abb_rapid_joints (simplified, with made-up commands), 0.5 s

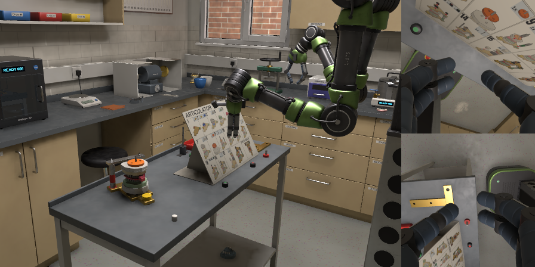R joints 32 4 134 22 -102 157, 426 -393 332, 0 0 -100, -100 -3 0, 20, tips 0 -19 145, 12 18 147, -12 18 147. L joints 8 -8 117 46 -84 120, 466 171 197, 13 -17 -98, 52 -83 21, 29, tips 0 23 145, 12 -22 147, -12 -22 147. Torso joints 837. Base. Camera -165 1354 590, 52 -80 -29, -83 -55 2
T_ROB_R: MoveAbsJ [32.4,4.1,133.7,21.6,-101.9,157.1], v10, fine, tool0;
T_ROB_R: g_MoveTo 20.3;
T_ROB_R: Set_thumb [0.0,-19.2,145.1];
T_ROB_R: Set_index [11.5,18.2,146.9];
T_ROB_R: Set_middle [-11.5,18.1,146.9];
T_ROB_L: MoveAbsJ [8.3,-7.8,117.3,46.1,-83.6,119.6], v10, fine, tool0;
T_ROB_L: g_MoveTo 28.7;
T_ROB_L: Set_thumb [0.0,23.4,145.3];
T_ROB_L: Set_index [11.5,-22.3,146.8];
T_ROB_L: Set_middle [-11.5,-22.4,146.8];
Set_torso [837.4];
Set_base [0.0,0.0,0.0];

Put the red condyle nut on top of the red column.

T_ROB_R: MoveAbsJ [32.2,4.2,133.6,21.4,-101.8,157.2], v300, fine, tool0;
T_ROB_R: g_MoveTo 20.4;
T_ROB_R: Set_thumb [0.0,-19.0,145.3];
T_ROB_R: Set_index [11.5,17.8,146.4];
T_ROB_R: Set_middle [-11.5,18.0,146.9];
T_ROB_L: MoveAbsJ [8.4,-7.6,117.0,46.2,-83.7,119.5], v300, fine, tool0;
T_ROB_L: g_MoveTo 29.1;
T_ROB_L: Set_thumb [0.0,24.3,145.7];
T_ROB_L: Set_index [11.5,-22.5,146.9];
Set_base [-70.9,-123.9,-0.3];
